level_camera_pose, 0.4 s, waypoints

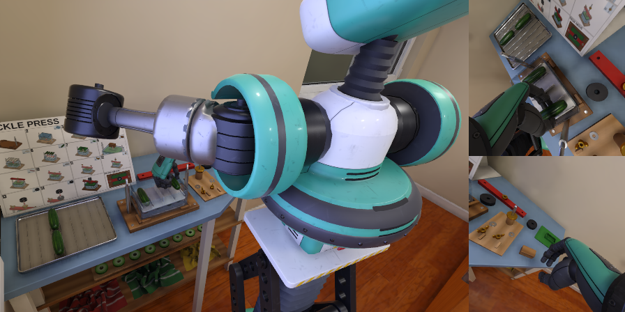R 175 565 912, 0 100 0, -58 0 81, 18, tips 15 30 125, 24 63 125, 6 63 126, -10 40 66, -21 39 60. L -139 604 768, 41 86 30, 71 -51 49, 22, tips 15 -27 124, 24 -65 126, 7 -65 125, -10 -43 56, -22 -42 51. Base. Camera 718, 8 52 85, 99 -15 0
R544641478500600500442500581018t500500500i500500500m500500500r500500500l500500500 L465651442541586530571449549022t500500500i500500500m500500500r500500500l500500500 B500500500

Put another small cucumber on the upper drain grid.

Rt500499500m500501500 L465655442541586531570448549007t501492498i499506499m500504499l501501501
